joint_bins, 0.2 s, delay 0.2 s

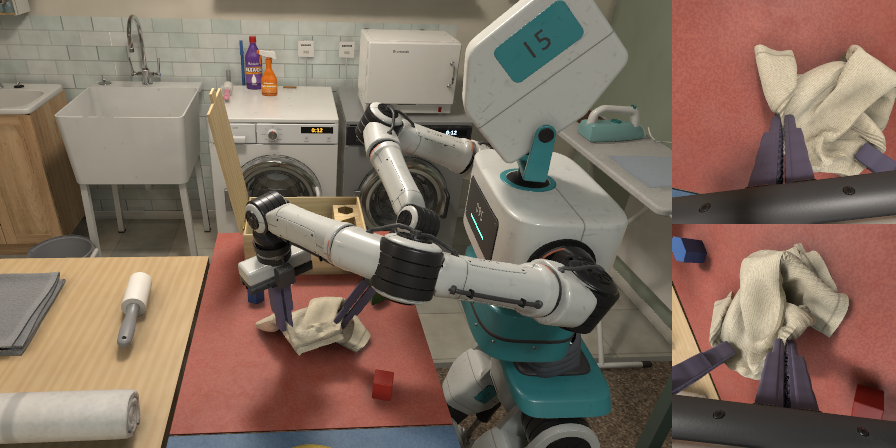R joints 112 -4 -100 106 -99 83 40, 408 80 86, 49 -1 -87, -82 34 -46, 3. L joints 110 17 -113 71 -60 82 -9, 525 88 80, -9 -6 -99, -83 -55 11, 4. Torso joints 315. Base. Camera 446 893 773, -2 -87 -50, -100 0 3

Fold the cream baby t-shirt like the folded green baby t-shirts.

130 139 134 132 133 127 120 1 134 130 128 129 130 131 142 0 128 128 128 128
